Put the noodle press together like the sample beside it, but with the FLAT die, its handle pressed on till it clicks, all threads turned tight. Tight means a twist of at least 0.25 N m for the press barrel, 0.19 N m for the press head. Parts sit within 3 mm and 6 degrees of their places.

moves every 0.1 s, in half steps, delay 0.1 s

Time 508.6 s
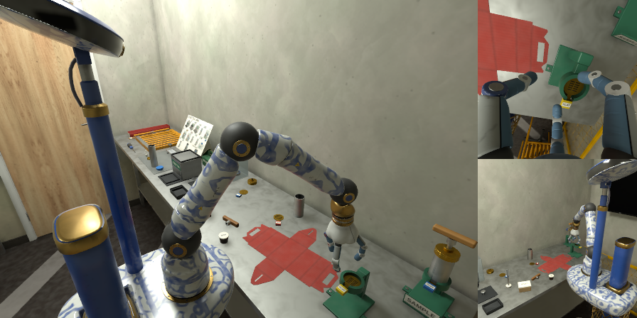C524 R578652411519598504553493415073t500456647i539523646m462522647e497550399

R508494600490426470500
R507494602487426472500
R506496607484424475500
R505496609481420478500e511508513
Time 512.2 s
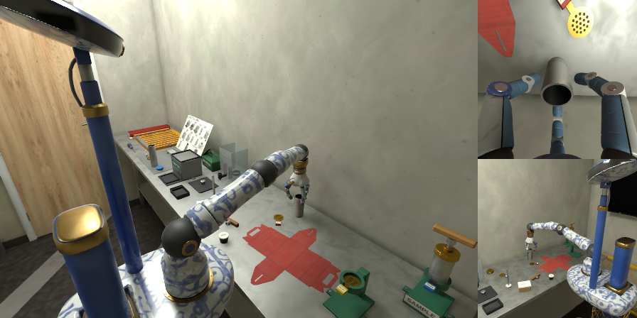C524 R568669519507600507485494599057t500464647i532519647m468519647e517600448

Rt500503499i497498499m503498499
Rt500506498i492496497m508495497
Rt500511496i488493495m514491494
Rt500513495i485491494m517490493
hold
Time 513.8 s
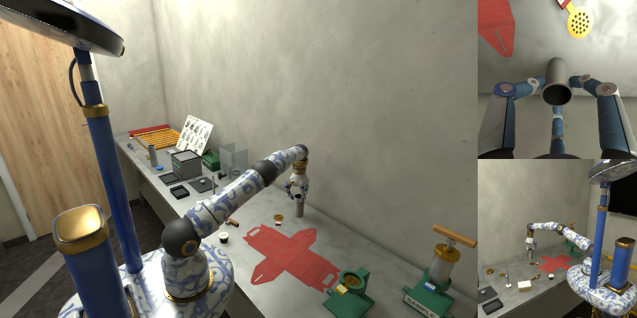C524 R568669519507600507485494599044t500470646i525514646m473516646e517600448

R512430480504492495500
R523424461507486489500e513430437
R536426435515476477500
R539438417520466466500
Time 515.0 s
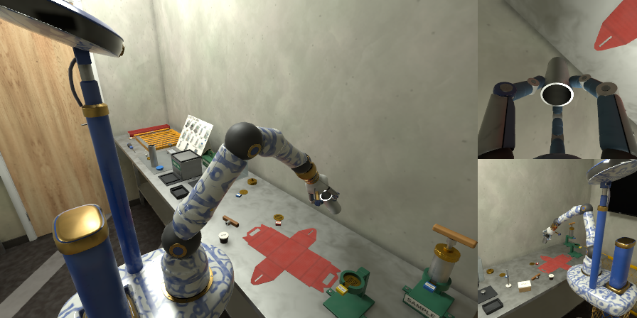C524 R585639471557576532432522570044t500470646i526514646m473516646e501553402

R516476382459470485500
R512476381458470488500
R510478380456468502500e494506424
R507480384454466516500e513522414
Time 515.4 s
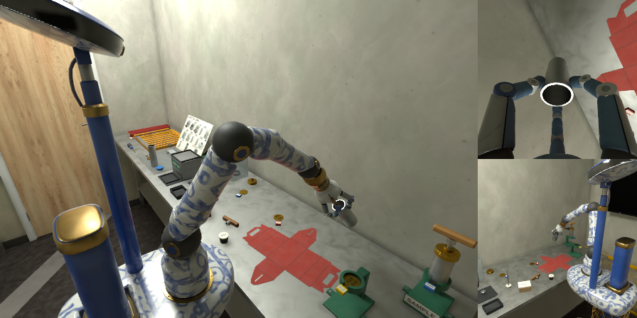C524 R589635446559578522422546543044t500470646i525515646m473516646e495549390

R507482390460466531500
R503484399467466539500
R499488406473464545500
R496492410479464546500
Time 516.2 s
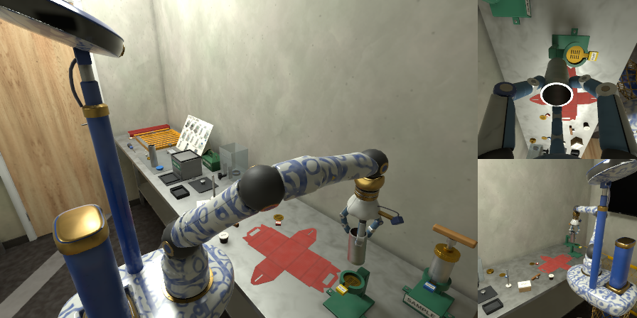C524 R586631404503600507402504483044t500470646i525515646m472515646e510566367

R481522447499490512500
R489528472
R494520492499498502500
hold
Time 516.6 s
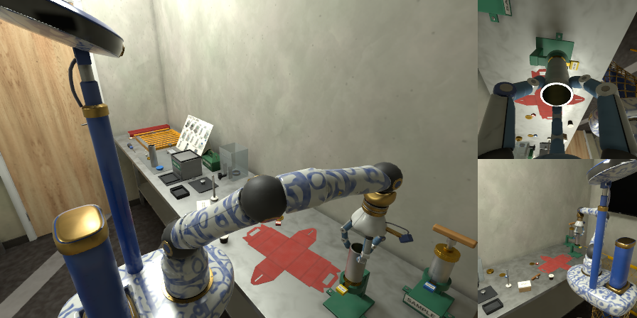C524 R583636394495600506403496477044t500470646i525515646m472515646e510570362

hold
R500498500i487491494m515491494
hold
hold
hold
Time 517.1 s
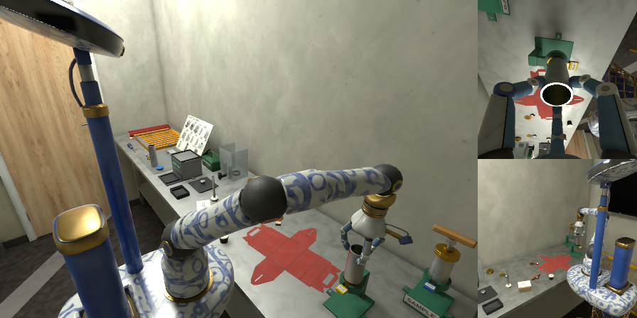C524 R583637394494600506403496476044t500470646i525514646m473516646e511570362

R500498500
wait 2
R499504502
R501508502502500499500
R501510502
R500508500
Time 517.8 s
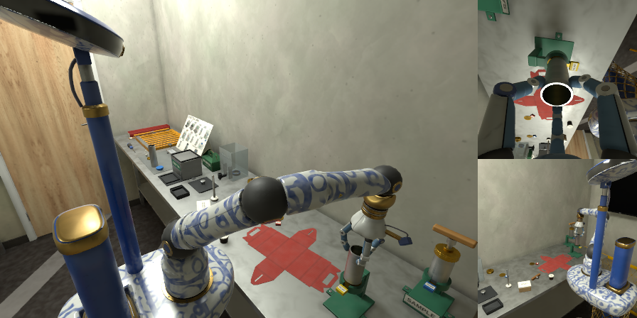C524 R583638394494600507403496476044t500470646i525514646m473516646e511571361

R498510499
R500508500
R499504502
hold
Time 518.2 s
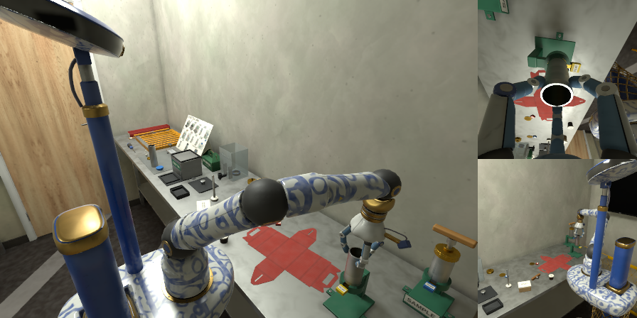C524 R583640394495600507403496476044t500470646i525514645m473516646e511571361

hold
R500502500500546500500
R498502499500592500500e482476505
R496502499500614500500i486492495m514489494
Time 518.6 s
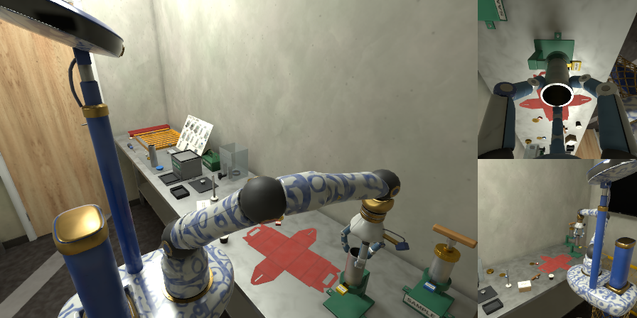C524 R583640394497600508400497507044t500470646i525514645m473516646e509569361

R496502499500616500500
R496502499500616500500
R496502501500616500500
R498502501502616501500
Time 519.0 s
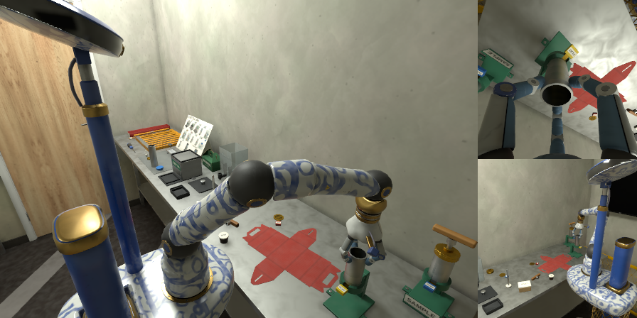C524 R583640394504600508431496572044t500470646i525514645m472516646e505563365

R498502501502616501500
R498502501500616500500e490480537
R497502503499616502500
R499502504499616502500
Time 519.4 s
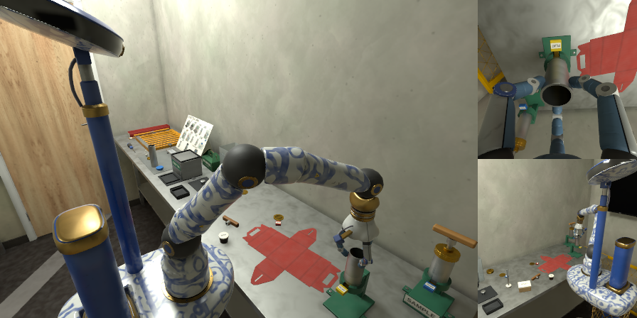C524 R582640395509600504507496600044t500470646i525514645m472516646e501557373

R499502504500614500500
R499502504500614500500
R499502502500616500500
R501502502500616500500
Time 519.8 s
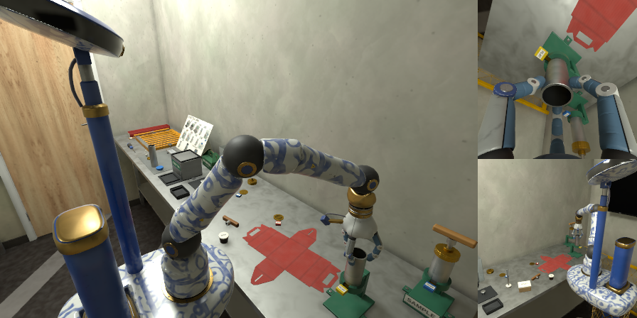C524 R583640395508600497578495562044t500470646i524515645m472516646e501554381

R501502502500616500500e516506525
R501502502500616500500
R501502502500616500500
R502502501500614500500
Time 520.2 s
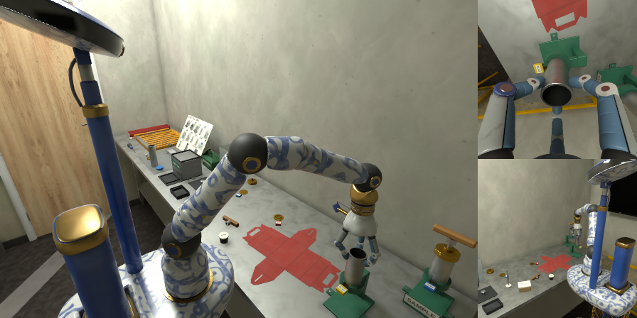C524 R583641395502600492596496473044t500470646i525515646m472516646e505556389

R502502501500614500500
R502502501500616500500
R502502501500616500500
R502502499500616500500e516512509
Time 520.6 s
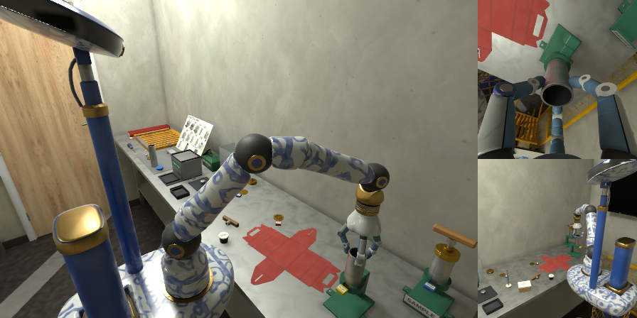C524 R583641395496600494545496411044t500470646i525515646m472516646e508558393

R501502498500614500500
R501502498500614500500
R501502498499616502500
R499502498500616500500
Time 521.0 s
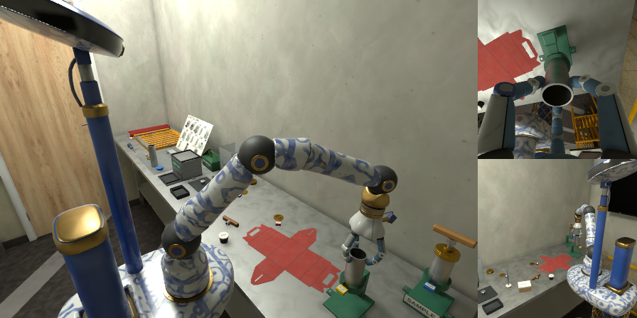C524 R584641395492600500465497406044t500470646i525514646m472516646e510560395

R499502498500616500500
R499502498500614500500e495496505
R499502498500610500500
R498502499500590500500
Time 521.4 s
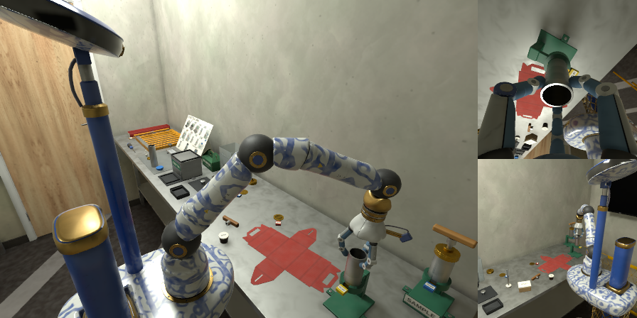C524 R583641394494600506412497453044t500470646i525514646m472516646e510559396

R498502499500568500500
R498502499500556500500
R496504499499552502500e499502543
R498502499499538502500
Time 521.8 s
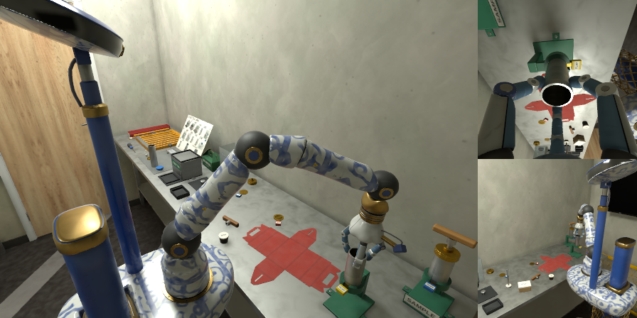C524 R583641394497600509400496506044t500469646i524514645m472515646e508558401

R499500502
R500500500500504500500
hold
hold
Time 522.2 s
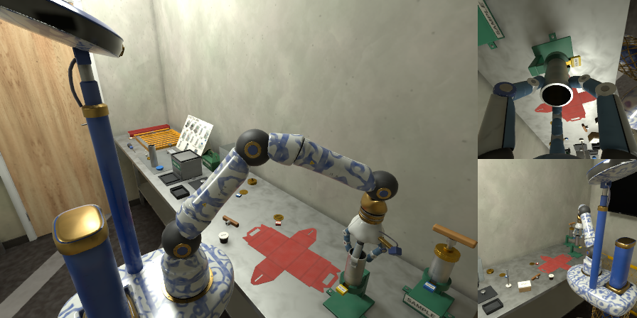C524 R583641394498600509401496514044t500470646i525514646m472515646e508558405

Ri488493495m514490495
R500502500500496500500t500506498i494496498m507495498
R500502500500492500500t500499500i500500501m501500500
R500502500500492500500i501500500m499501500
R500502500501486498500t500499500i501500500m499501500
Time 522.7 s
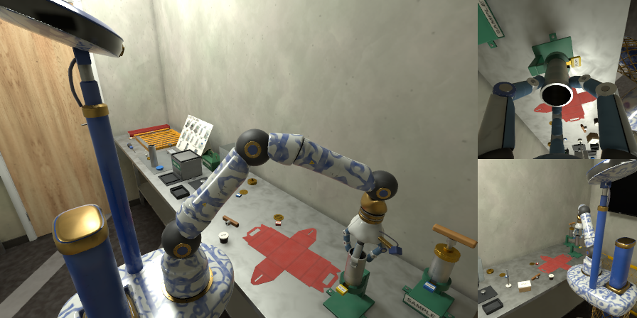C524 R583641394497600509401497511047t500468646i526515646m471516646e508558405

R500502500501450496500t500498500i502501500m499501500
R500500500502412494500t500497500i503501500m498502500
R499500502502392492500t500494500i507504500m495503500
R499498502501388490500m497502500
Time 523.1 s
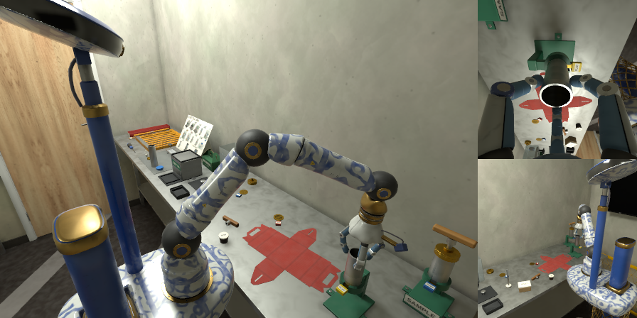C524 R583641394497600508403499477051t500466646i527516646m470517646e508558403

R499498502498388491500m498502500
R500498500498388491500
R500500500498388493500
R499498502498388493500
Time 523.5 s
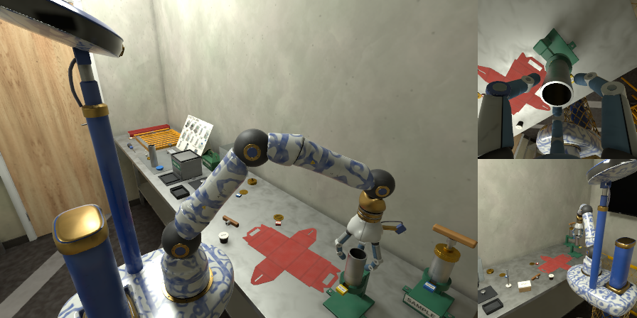C524 R583641395499600506449504414061t500461646i533519646m467519646e506557400

R501498502497388495500
R501498502497388497500
R499498502497386497500
R499498502499388498500
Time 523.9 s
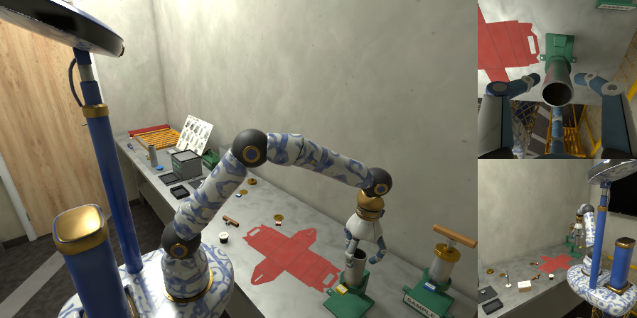C524 R583641395500600502537502407062t500461646i534519646m466520646e505556397

R500498500498388499500
R501500498498388499500
R500500500500388500500
R499500502500388500500
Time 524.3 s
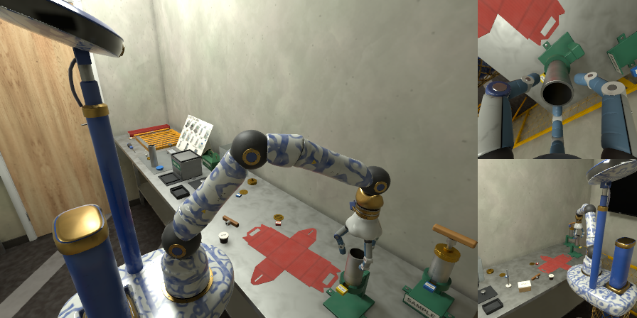C524 R583641395501600500589500454062t500461646i534519646m466520646e505556394

R500500500500386500500
R500500500500388500500
R500500500500388500500
R500500500500388500500e503504474
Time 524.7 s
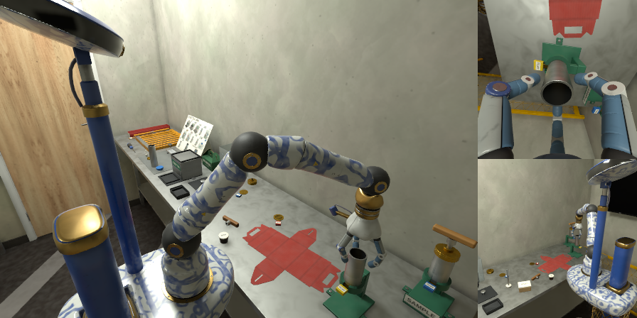C524 R583641395501600501591499542062t500461646i534519646m466520646e505556389

R500500500500388500500
R501500498500388500500
R500500500500388500500
R500500500500388500500
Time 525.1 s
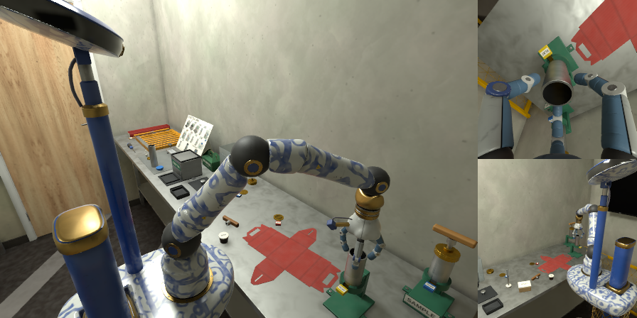C524 R583641395501600501541499591062t500461646i534519646m466520646e505556385

R500500500500388500500
R500500500500388500500
R500500500498388499500
R500500500498388499500e504510472
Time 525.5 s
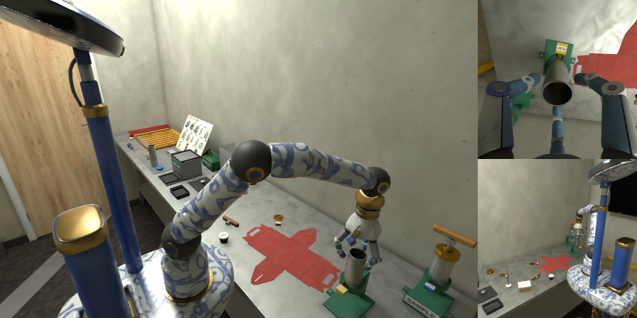C524 R583641395501600501462499592062t500461646i534519646m466520646e506558381

R500500500500388500500
R500498500500388500500t500502500i498499500m502498500
R500500500500388500500t500505500i496498500m504497500
R500500500500394500500
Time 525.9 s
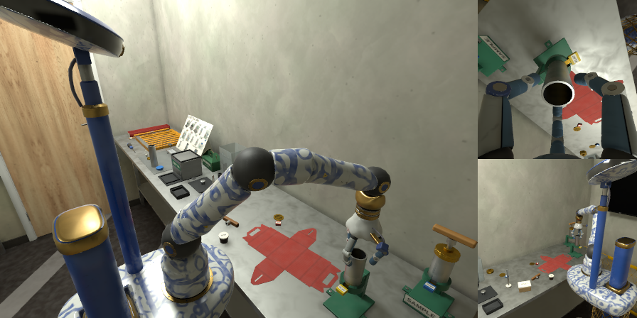C524 R583641395500600501407500536061t500461646i533519646m467519646e506560375

R500500500500428500500t500505500i496498500m504498500
R500500500500468500500t500504500i496498500m504498500
R500500500500496500500t500504500m504498500
R500500500500512500500t500501500i499499500m501499500
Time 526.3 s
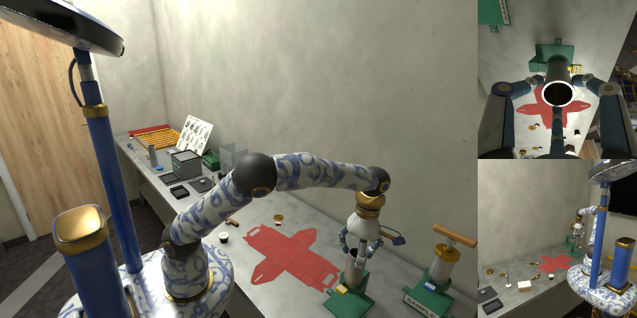C524 R583641395500600500401500483049t500468646i529517646m472516646e507561372

R500500500500552500500t500504499i494496498m507496498
R500500500500592500500t500509497i487493496m513492495
R500498500500612500500t500512496i484492494m516491494
R500498500500614500500m514491494
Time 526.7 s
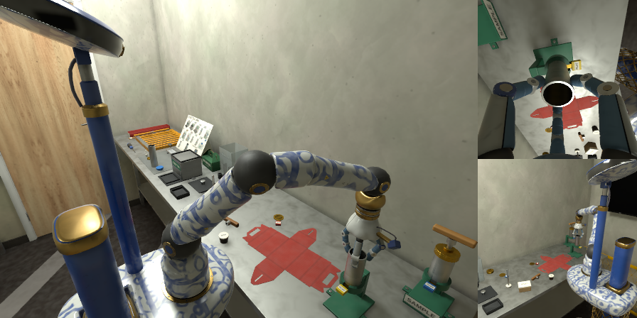C524 R583641395500600500402500518046t500470646i528515646m474516646e507560374

R500498500500614500500i484493494
R499498502500616500500
R499498502500616500500
R499498502500614500500
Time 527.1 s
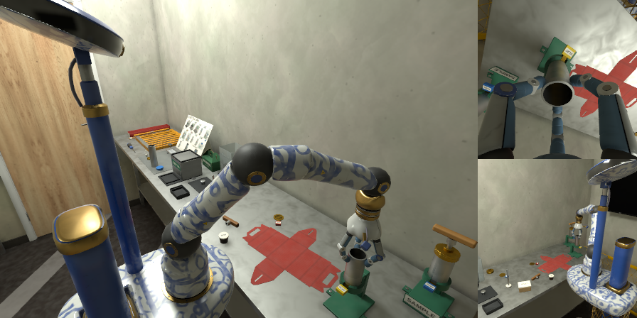C524 R583641395500600501447500585045t500470646i528515646m474515646e506558380

R499498502500614500500e498494516
R499498502500616500500
R499498502500616500500
R499498502500616500500
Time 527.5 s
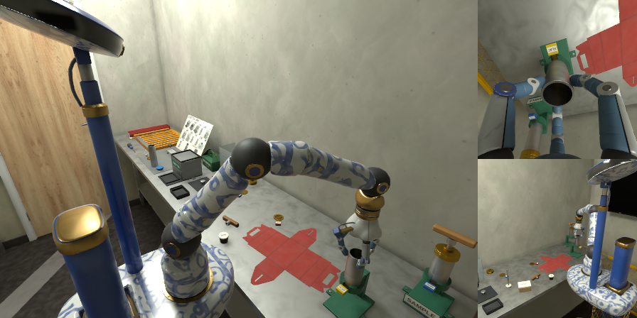C524 R583641395501600501536499593045t500470646i527515646m474515646e505556385

R499498502500616500500
R500498500500614500500
R500498500500614500500
R500498500500616500500
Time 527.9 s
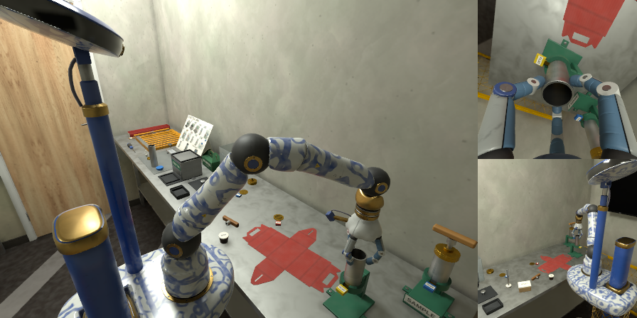C524 R583641395500600501589500545045t500470646i527515646m474514646e505556389

R499498502500616500500
R499498502500616500500
R499498502500614500500
R500498500498614499500
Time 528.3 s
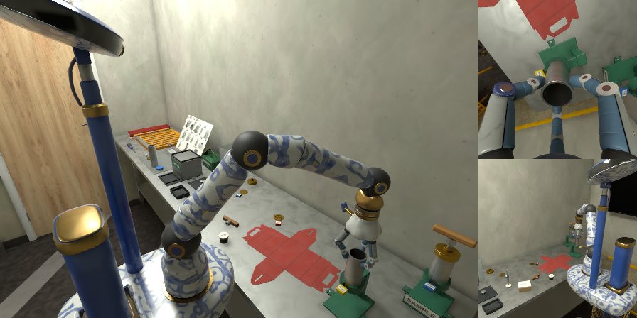C524 R583641395500600501589500455045t500470646i527515646m473515646e505556395

R500498500498616499500e498500514
R500498500501616498500
R500498500501616498500
R500498500500614500500
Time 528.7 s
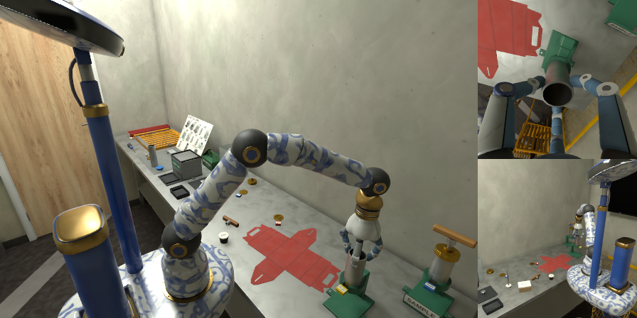C524 R583641395500600501537501407045t500470646i527515646m473515646e505556397

R500498500500614500500
R500498500500616500500
R499498502498616499500
R499498502498616499500
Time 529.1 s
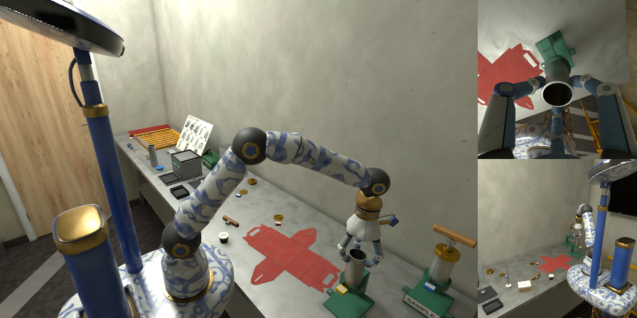C524 R583642395500600501447501415045t500470646i527515646m473515646e506556403

R498498501500616500500
R498498499500612500500
R500498500500590500500
R499498502500568500500
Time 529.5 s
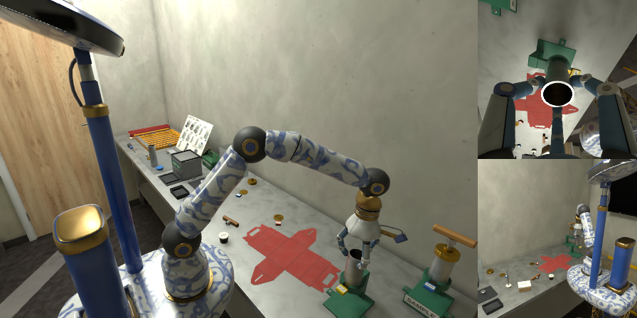C524 R583642395501600501404501472045t500470646i527515646m474515646e506557407

R498498501500558500500e503508526
R498500501499554502500e509524565
R498496501500536500500
R499496502498514499500i486493495m515493494
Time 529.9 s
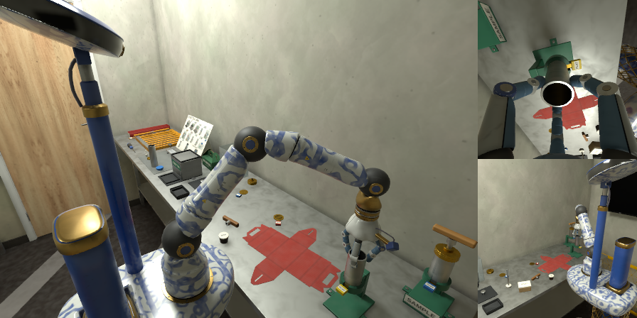C524 R583642395500600501401500517045t500470646i527515646m473514646e507560414

hold
hold
R498496499500496500500t500510497i487494496m512494496e501502504
R498496499500494500500t500504499i494497499m505497499
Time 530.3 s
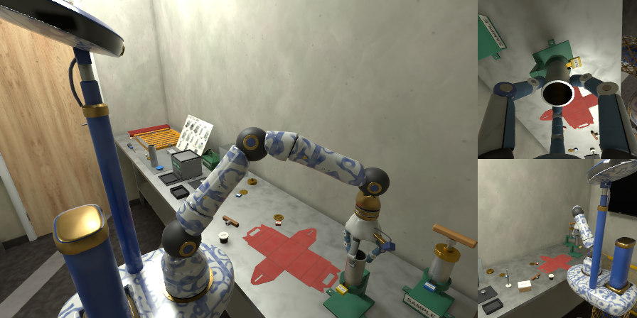C524 R583642395501600500403500523045t500470646i528515646m474515646e507561419

R499496502500492500500t500499500i501500500m500501500
R499498502500484500500t500499500i501500500m499501500
R500498500500448500500t500499500i501501500
R498500499500412500500t500498500i501501500m498501500
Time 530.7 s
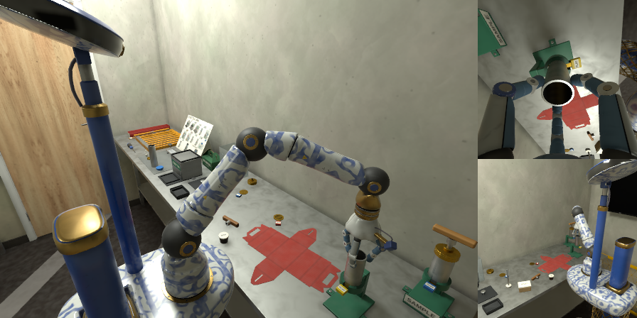C524 R583642395501600500401501517048t500468646i529516647m473515646e507561419

R499500498500392500500t500496500i503502500m497502500
R500500500499388502500
R500498500499388502500t500497500m497502500
R500500500500388500500
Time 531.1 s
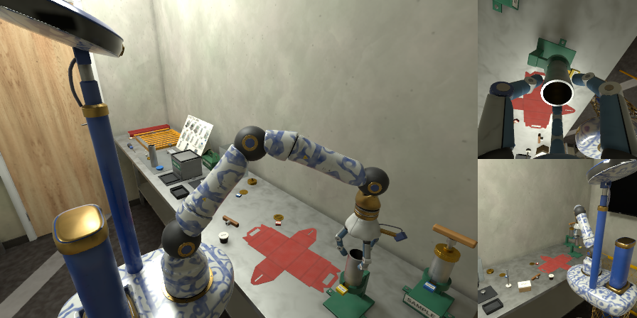C524 R583642395501600500414501449054t500464647i532517647m470517646e507559414

R500500500502388501500t500499500i500501500m498501500
R500500500500388500500i500501500
R501500498500388500500
R500500500500388500500
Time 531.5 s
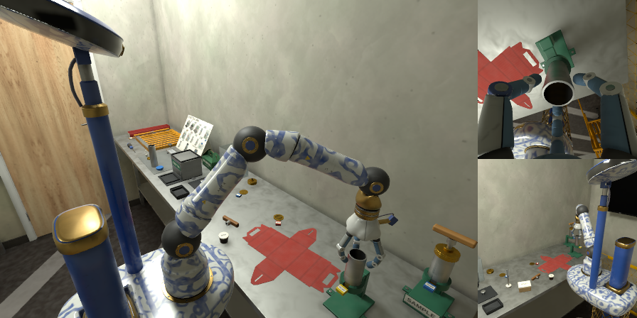C524 R583642395501600500488500401058t500463647i532518647m468518647e506557408

R500498500500388500500
R500500500499388502500
R500500500499390502500
R500500500502390501500
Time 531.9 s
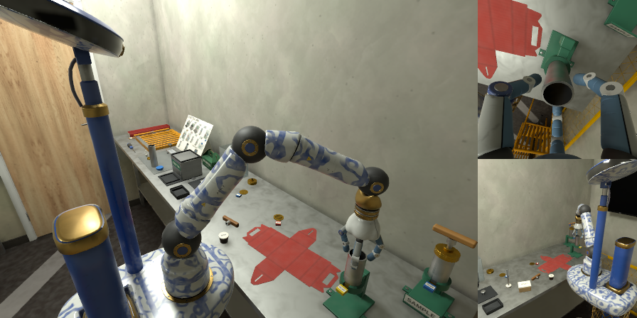C524 R583642395501600500556500417058t500463647i532519647m468518647e506556404

R500500500502388501500
R501500498500388500500
R500498500500388500500
R500498500500388500500
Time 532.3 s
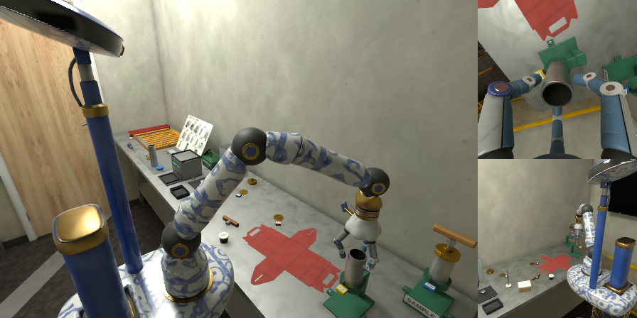C524 R583642395501600501600499493058t500463647i532519647m468518647e505556399

R500500500500388500500
R500500500500388500500
R500500500499388502500
R498500499500388500500
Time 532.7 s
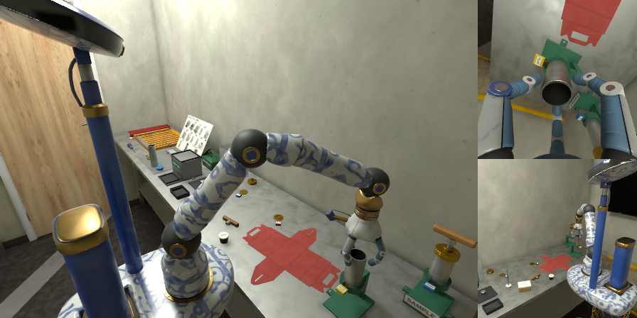C524 R583642395501600501580499559058t500463647i532519647m468518647e505556396

R500500500500388500500
R500500500500388500500
R500500500500388500500
R500500500500388500500
